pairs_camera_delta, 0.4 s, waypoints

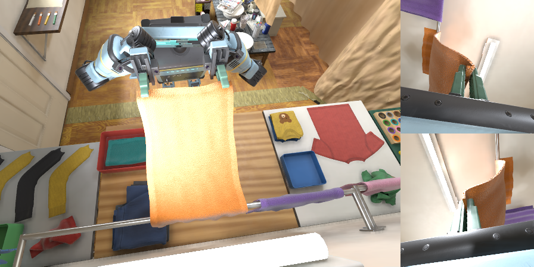R -153 -109 530, 17 90 -41, -3 42 91, 3. L 71 -138 552, 17 90 -40, 3 -41 -91, 10. Base. Camera 1835, 2 -43 -90

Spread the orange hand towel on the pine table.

R: position x=+1 y=+5 z=+0 rotation rx=+0.3 ry=+0.0 rz=+0.0 grip=-3 | L: position x=+1 y=+5 z=+0 rotation rx=+0.2 ry=+0.0 rz=+0.0 grip=-4 | base forward=-25 left=+0 turn_left=+0.0
